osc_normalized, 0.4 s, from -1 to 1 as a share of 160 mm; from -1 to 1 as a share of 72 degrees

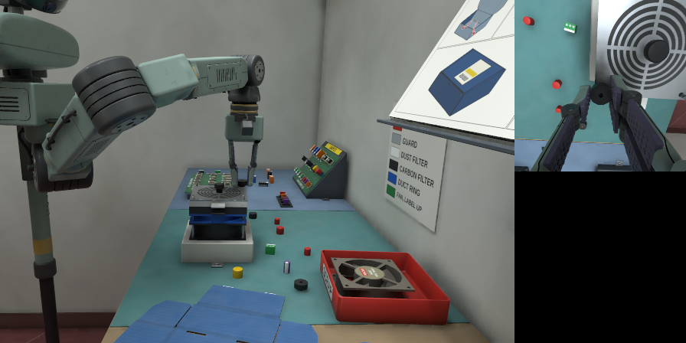R 621 35 155, 0 0 -100, -100 -7 0, 23. Base. Camera 592 -880 366, 7 98 -21, 100 -6 3

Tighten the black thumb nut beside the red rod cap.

[0.002, -0.001, 0.000, 0.005, 0.003, -0.169, 0.74, 0.000, 0.000, 0.000]
